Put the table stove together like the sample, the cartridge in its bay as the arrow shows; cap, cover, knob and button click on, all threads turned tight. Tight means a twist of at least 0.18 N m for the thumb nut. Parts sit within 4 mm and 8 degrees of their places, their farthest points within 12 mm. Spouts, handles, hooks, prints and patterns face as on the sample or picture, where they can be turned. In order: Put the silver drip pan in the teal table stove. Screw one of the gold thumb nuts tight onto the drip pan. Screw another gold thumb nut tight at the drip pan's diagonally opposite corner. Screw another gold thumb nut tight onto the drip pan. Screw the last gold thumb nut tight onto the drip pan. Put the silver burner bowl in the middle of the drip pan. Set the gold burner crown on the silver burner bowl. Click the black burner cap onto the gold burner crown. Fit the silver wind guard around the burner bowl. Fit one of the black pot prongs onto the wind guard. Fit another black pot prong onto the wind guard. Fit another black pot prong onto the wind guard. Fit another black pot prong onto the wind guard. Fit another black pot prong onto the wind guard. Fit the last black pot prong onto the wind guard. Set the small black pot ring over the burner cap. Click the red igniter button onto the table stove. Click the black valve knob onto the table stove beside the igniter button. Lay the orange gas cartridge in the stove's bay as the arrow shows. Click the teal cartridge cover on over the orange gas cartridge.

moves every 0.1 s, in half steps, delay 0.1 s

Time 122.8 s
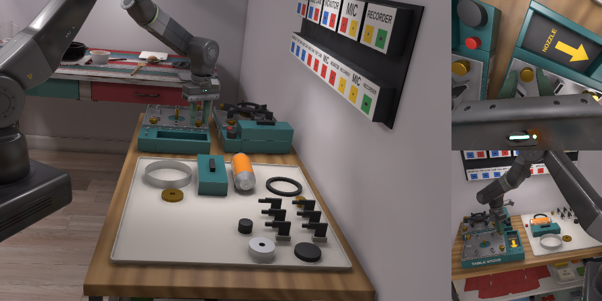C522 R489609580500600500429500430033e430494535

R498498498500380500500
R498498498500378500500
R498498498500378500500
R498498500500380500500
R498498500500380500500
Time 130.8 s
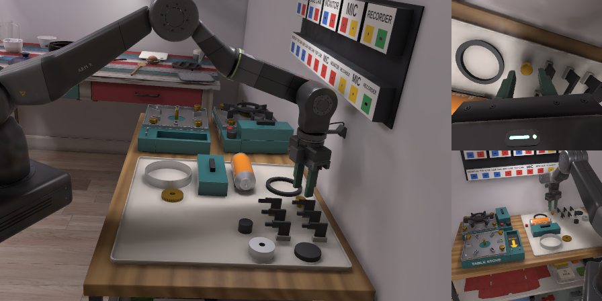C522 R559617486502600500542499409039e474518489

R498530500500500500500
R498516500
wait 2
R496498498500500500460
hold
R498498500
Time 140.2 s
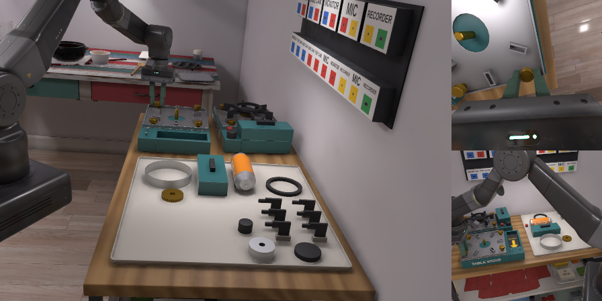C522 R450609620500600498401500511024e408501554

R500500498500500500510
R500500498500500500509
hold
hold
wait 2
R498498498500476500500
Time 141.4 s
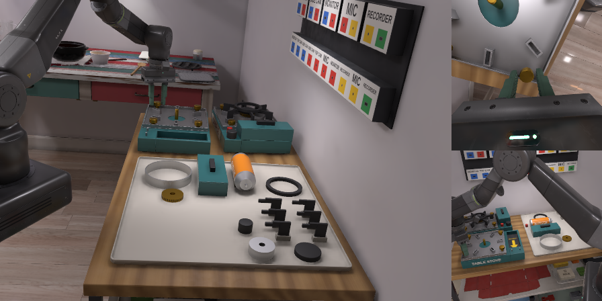C522 R450609620500600498422499437033e408501554

R500496498500396502500
R500498498500396502500
R498498498500396502500
R498498498500396502500
R500498498502396502500
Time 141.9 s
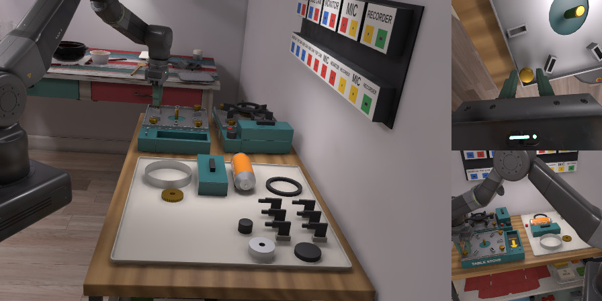C522 R450609620500600498508498400033e408501554

R500500498502396502500
R500498498500396500500
R498498500500396500500
R498498500500396502500
R500498498502396502500
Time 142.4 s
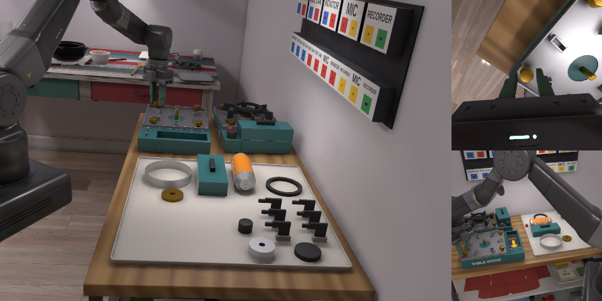C522 R450609620500600499587499450033e408501554

R500498498502396500500
R500498498500396500500
R498498498500396500500
R500498498500396500500
R500498498500396500500
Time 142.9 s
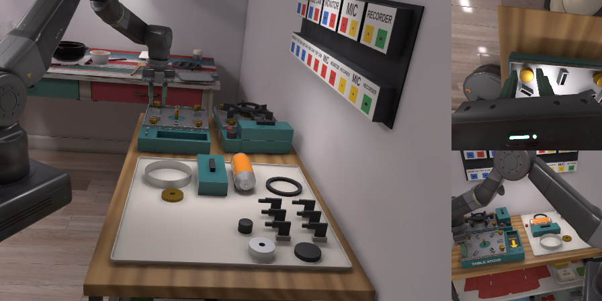C522 R450609620500600499590500543033e408501553

R500498500500396502500
R498498500500396502500
R500498498502396500500
R498500498502396500500
R500498498500396500500
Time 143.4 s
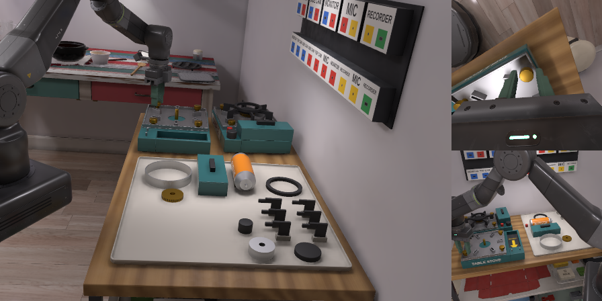C522 R450609620500600500515500599033e408501553

R500498498500396500500
R500498498502396500500
R500498498502396500500
R500498500500396500500
R498500500500420500467
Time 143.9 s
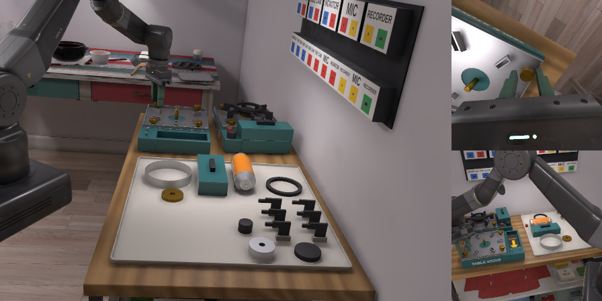C522 R450608620500600500427500569033e408501553

R498500498500460500500
hold
hold
hold
hold
R500498498500528500500
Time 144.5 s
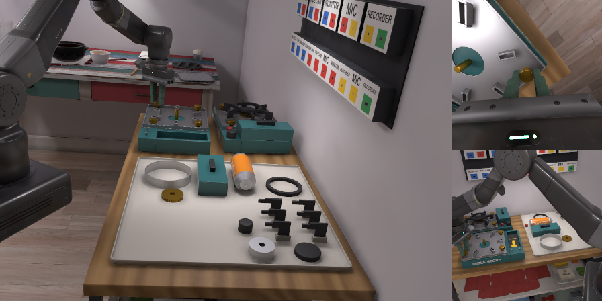C522 R450609620500600500416500555024e408501553

R500498498500574500500
R500498498500608500500
R500498498500618500500
R500498498500620500500
R500498498500620500500
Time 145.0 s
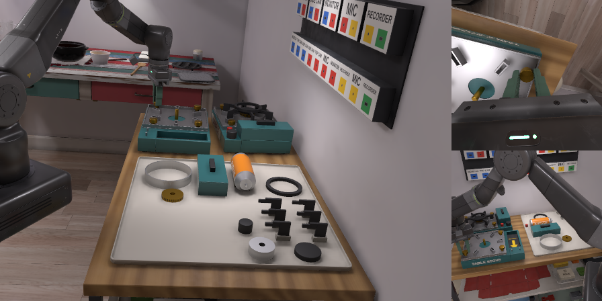C522 R450609620500600500481500598024e408501553

R500498498500620498500
R500498498500620498500
R500498498500620500500
R500498498500620500500
R500498498500620498500
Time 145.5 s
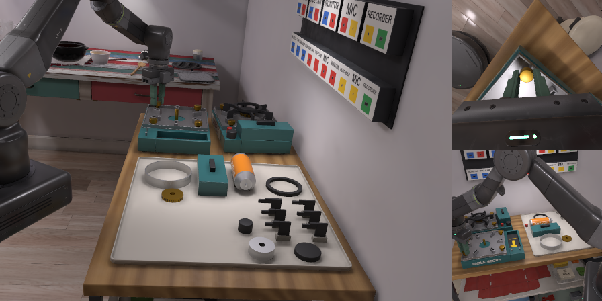C522 R450609620500600500580500560024e408501553

R500498498500622498500
R500498498500622500500
R500498498500620500500
R500498498500620498500
R500498498500620498500
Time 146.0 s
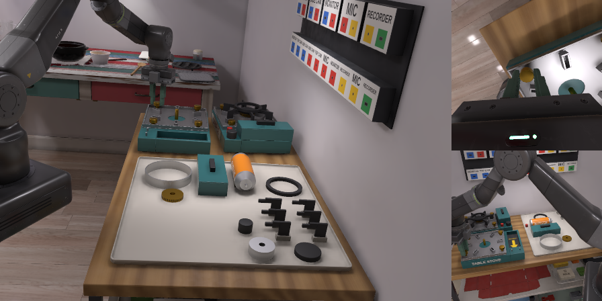C522 R450609620500600500589500454024e408501553

R500498498500620500500
R500498498500620500500
R500498498500620500500
R500498498500620500500
R500498498500620500500
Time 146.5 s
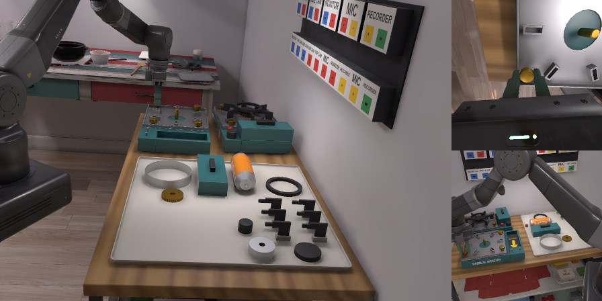C522 R450609620500600500498500400024e408501553

R500498498500620500500
R500498498500620500500
R500498498500622500500
R500498498500622500500
R500498498500620500500
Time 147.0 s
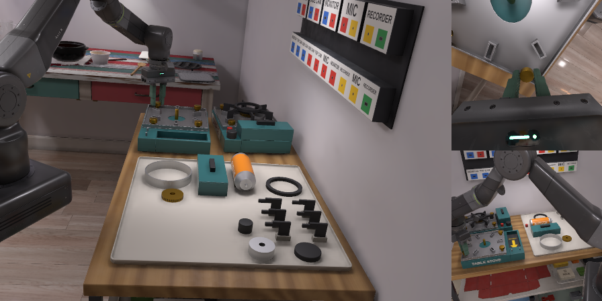C522 R450609620500600500409500458024e408501553

R500498498500592500510
R500498498500546500509
hold
hold
hold
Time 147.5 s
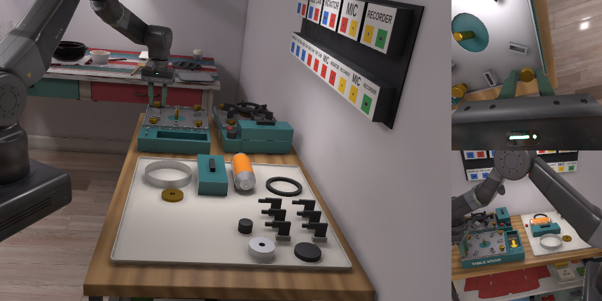C522 R450609620500600500401500511034e408501553

hold
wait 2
R498498500500450500500
R498498500500402500500
R500498498500382500500
R500498498500380500500
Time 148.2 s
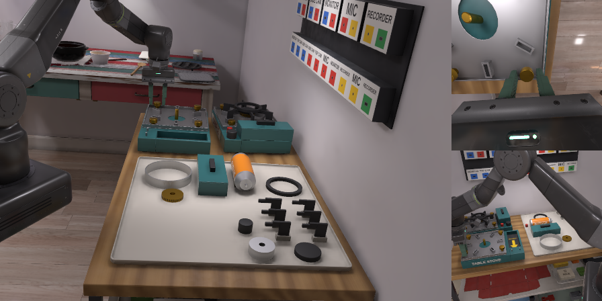C522 R450609620500600500406500465033e408501553

R500498498500380500500
R498498498500380500500
R500498498500380500500
R500498498500380500500
R500500498500380500500
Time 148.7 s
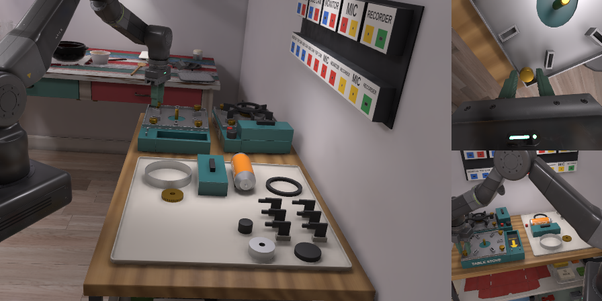C522 R450609620500600500490500400033e408501553

R498500498500380500500
R498498498500380500500
R500498500500380500500
R500498498500380500500
R500498498500380500500
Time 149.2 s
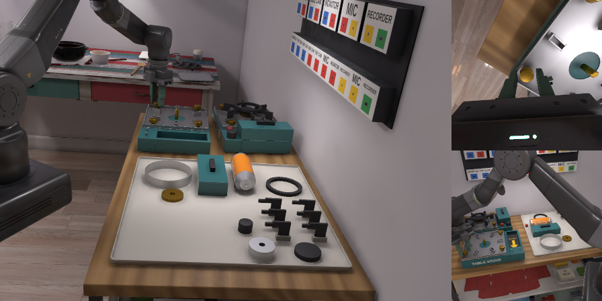C522 R450609620500600500585500448033e408501553

R500498498500380500500
R498498498500380500500
R498498498500380500500
R500498500500380500500
R500498500500380500500
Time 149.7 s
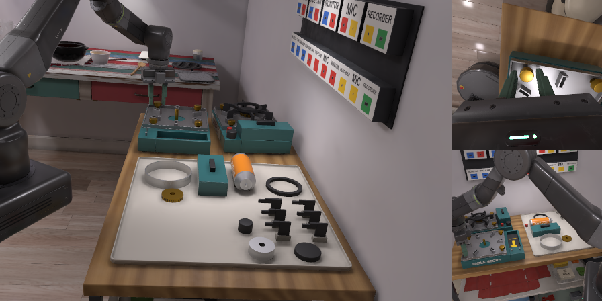C522 R450609620500600500584500554033e408501553

R500498498500378500500
R498498498500378500500
R498498498500380500500
R500498498500380500500
R500498498502380500500
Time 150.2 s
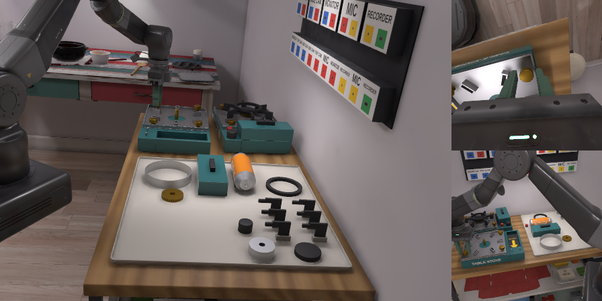C522 R450609620500600500488500599033e408501553

R500500498502380500500
R500498498500388500467
R500498498500430500500
R498498500500474500500
hold
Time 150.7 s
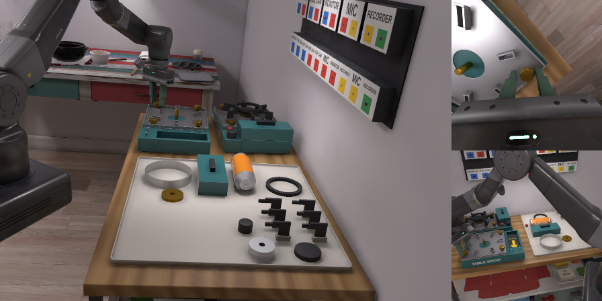C522 R450609620500600500417500555033e408501553

hold
hold
R500500498500508500500
R500500498500550500500
R500500498500596500500
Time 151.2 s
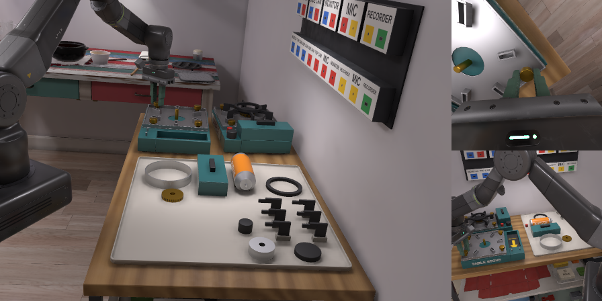C522 R450609620500600500420500560023e408501553

R500500498500616500500
R500500498500618500500
R498500498500620500500
R498500498500622500500
R498500498500620500500
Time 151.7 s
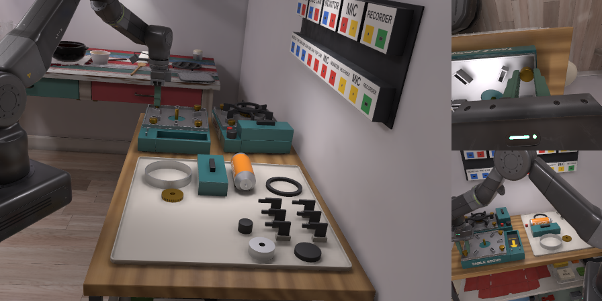C522 R450609620500600500515500599024e408501553

R500500498500620500500
R500500498500620500500
R500500498500620500500
R500500500500620500500
R500500500500620500500
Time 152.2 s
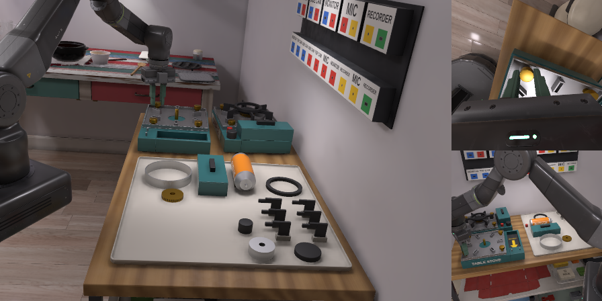C522 R450609620500600500595500530024e408501553

R500500500500620500500
R500500500500622500500
R500500500500622500500
R500500500500620500500
R500500498500620500500
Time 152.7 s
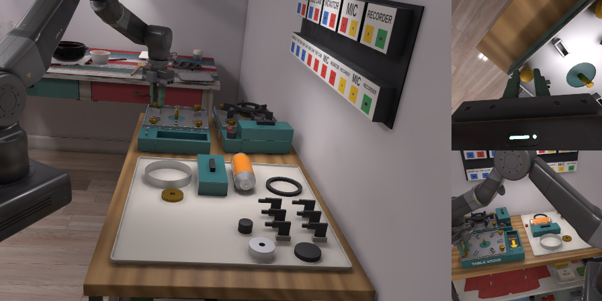C522 R450609620500600500569500427024e408501553

R500500498500620500500
R500500498500620500500
R500500498500620500500
R500500498500620500500
R500500498500620500500
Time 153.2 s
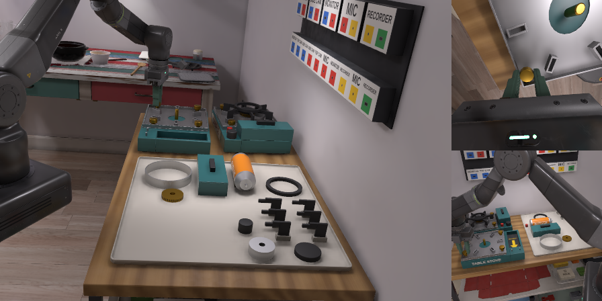C522 R450609620500600500465500406024e408501553

R500500498500620500500
R500500498500620500500
R500500498500622500500
R500500498500614500510
R500500498500570500509
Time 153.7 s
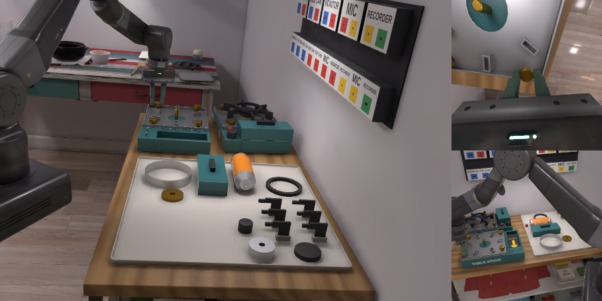C522 R450609620500600500400500490024e408501553

R500498498500526500500
hold
hold
hold
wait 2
R498500498500450500500
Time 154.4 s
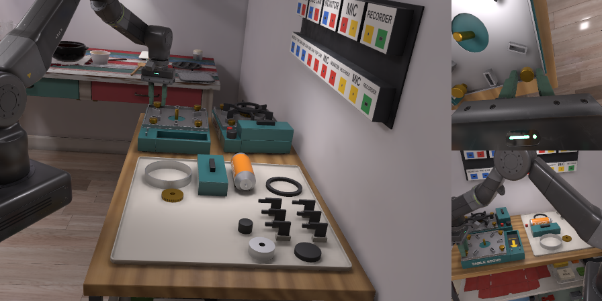C522 R450609620500600500401500511033e408501553

R498500498500400500500
R500498498500380500500
R500498498500380500500
R500498498500380500500
R500498500500380500500
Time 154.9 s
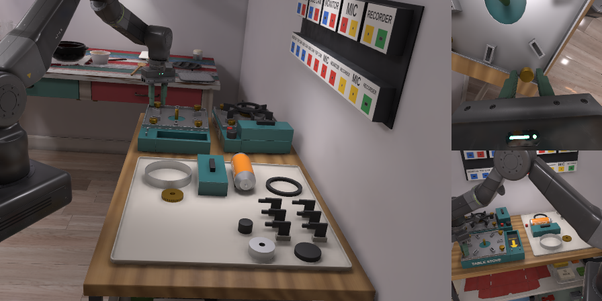C522 R450609620500600500431500428033e408501553

R500498500500380500500
R498498498500380500500
R498498498500380500500
R500498498500380500500
R500500498500380500500
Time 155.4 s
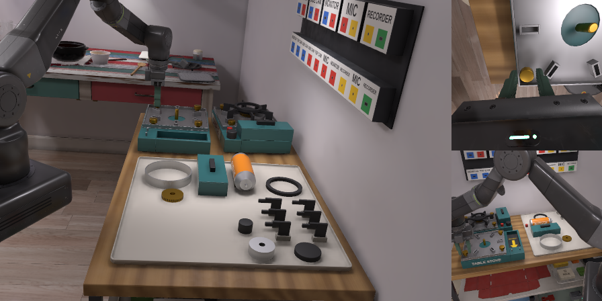C522 R450609620500600500534500406033e408501553

R500500498500380500500
R498498498500380500500
R498498498500380500500
R500498498500380500500
R500498498500380500500
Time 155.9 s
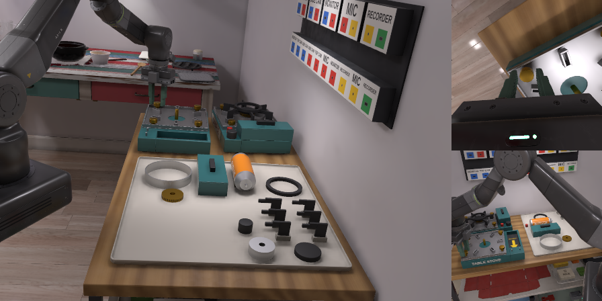C522 R450609620500600500599500490033e408501553

R500498498500380500500
R498498500500380500500
R500498500500380500500
R500498498500380500500
R500498498500380500500
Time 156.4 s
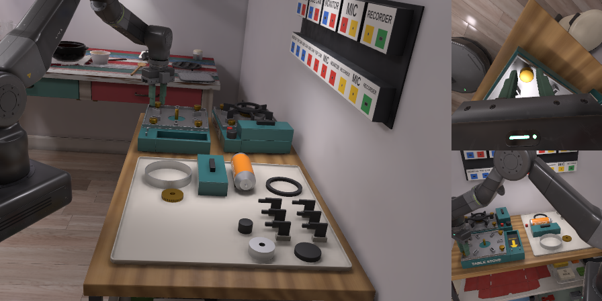C522 R450609620500600500553500585033e408501554

R498498498500380500500
R498500498500378500500
R500498498502378500500
R500498498502380500500
R500498498500388500467
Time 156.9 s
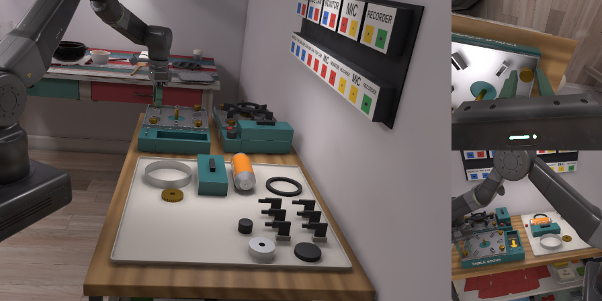C522 R450609620500600500446500584033e408501553

R498498498500430500500
R500498500500474500500
R500498498
R500498498500508500500
R500498498500550500500
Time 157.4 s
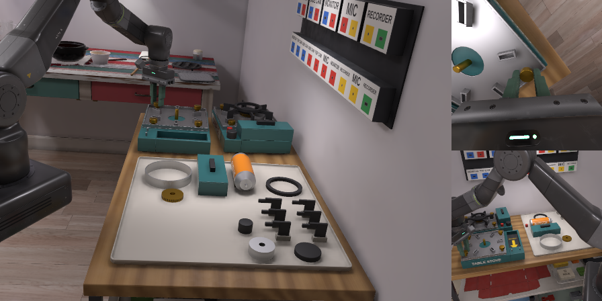C522 R450609620500600500416500555024e408501554

R500498498500596500500
R500498498500616498500
R500498498500620498500
R500498498500620500500
R500498498500620500500
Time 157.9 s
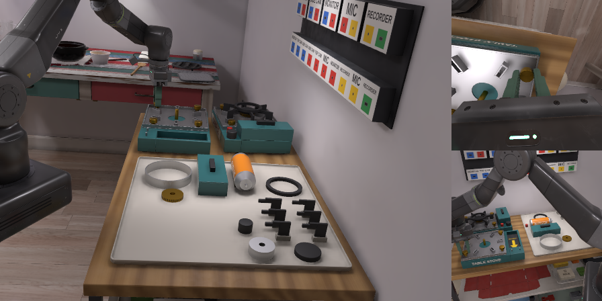C522 R450609620500600500492500600024e408501553

R500498498500620500500
R500498498500622500500
R500498498500622500500
R500498498500620500500
R500498498500620500500
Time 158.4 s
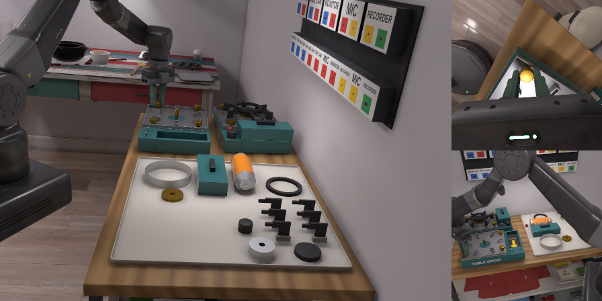C522 R450609620500600500586500550024e408501553

R500498498500620500500
R500498498500620500500
R500498498500620500500
R500498498500620500500
R500498498500620500500
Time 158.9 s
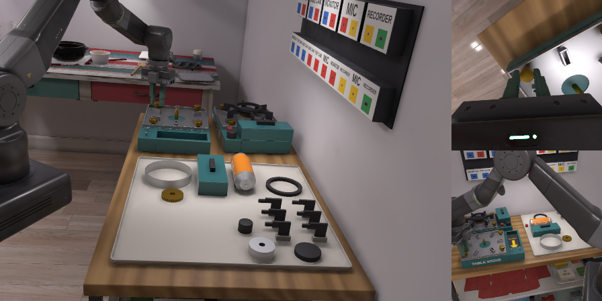C522 R450609620500600500583500445024e408501553

R500498498500620500500
R500498498500620500500
R500498498500620500500
R500498498500622500500
R500498498500622500500
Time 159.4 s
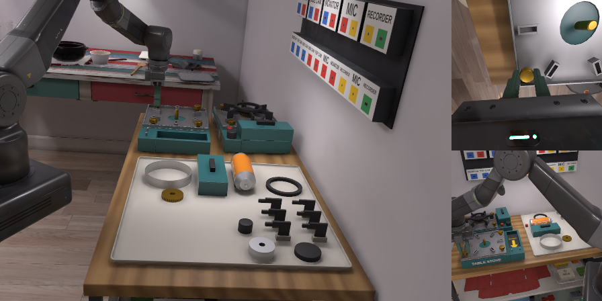C522 R450609620500600500487500401024e408501553

R500498498500620500500
R500498498500620500500
R500498498500620500500
R500498498500620500500
R500498498500612500510
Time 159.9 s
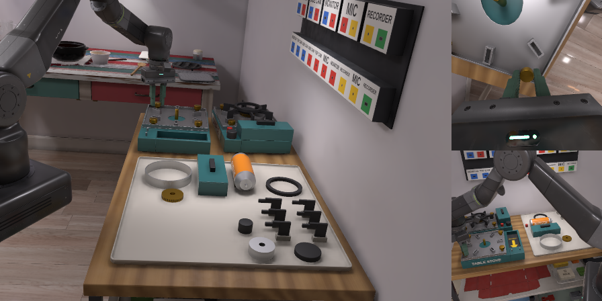C522 R450609620500600500405500469024e408501553

R500498498500570500509
R500498498500526500500
hold
hold
hold
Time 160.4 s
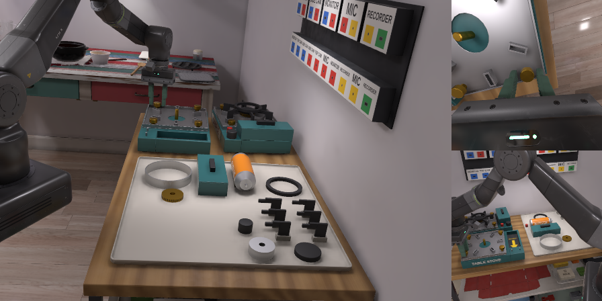C522 R450609620500600500401500511033e408501553

hold
hold
R498498500500450500500
R498498500500400500500
R500500498500382500500
R500500498500380500500
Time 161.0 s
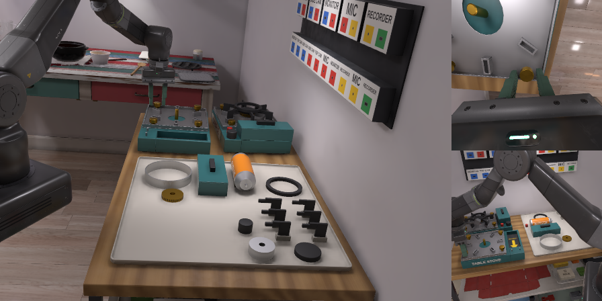C522 R450609620500600500411500455033e408501554

R500498498500380500500
R498498498500380500500
R500498498500380500500
R500498498500378500500
R500498498500378500500
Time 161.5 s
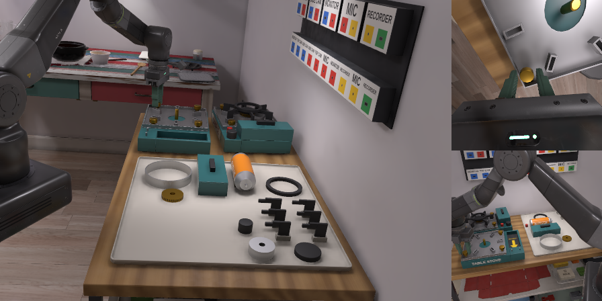C522 R450609620500600500502500400033e408501554

R498498498500380500500
R498498498500380500500
R500498498500380500500
R500498498500380500500
R500498498500380500500
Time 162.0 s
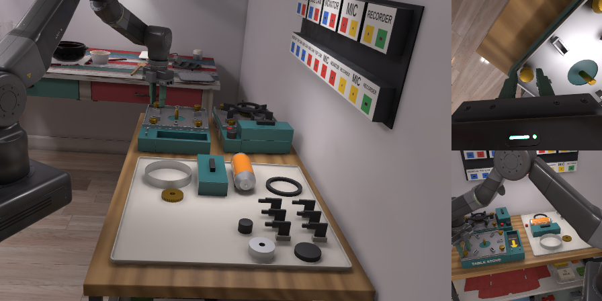C522 R450609620500600500591500458033e408501553

R498498498500378500500
R498498498500386500467
R500498498500430500500
R500500500500474500500
hold
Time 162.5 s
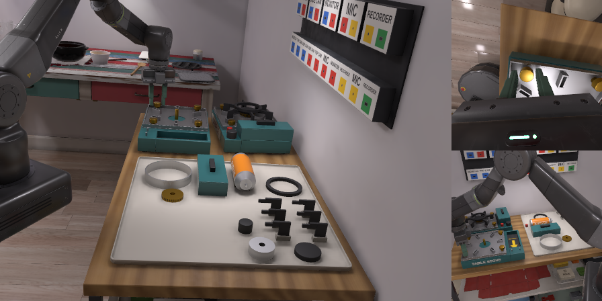C522 R450609620500600500594500533024e408501553

hold
hold
R500500500500508500500
R500500498500544500500
R500500498500584500500
R500500500500602500500
